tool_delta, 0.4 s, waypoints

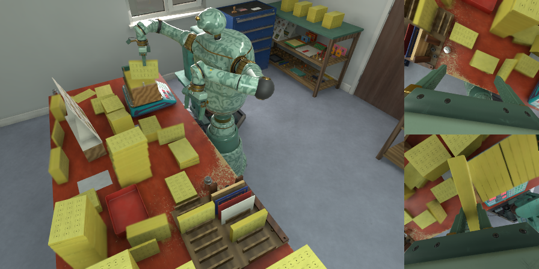R -403 729 1483, -9 100 -2, -16 0 99, 24. L -74 743 968, -19 97 -15, -61 0 79, 110. Base. Camera 1156, -3 68 73, 100 4 0

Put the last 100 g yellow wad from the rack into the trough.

R553644515502505476497 L500500500500500500500 B500500500
